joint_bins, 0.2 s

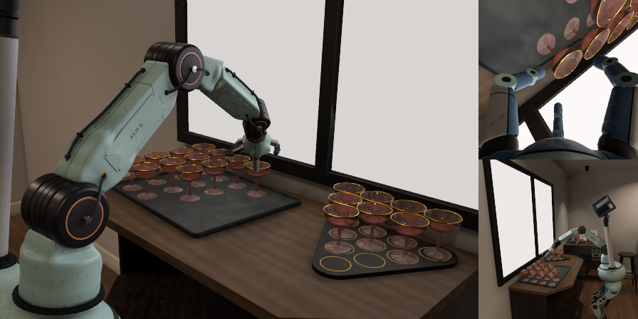R joints -9 35 79 51 27 -72, 696 203 151, 54 46 -71, 54 46 70, 95, tips 0 -32 147, 58 33 147, -58 33 147. Torso joints 254. Base. Camera -383 -818 581, 67 69 -28, 72 -70 2

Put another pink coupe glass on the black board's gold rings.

126 135 120 126 130 130 170 128 128 128 128 128 128 128 128 128 128 128 128 128
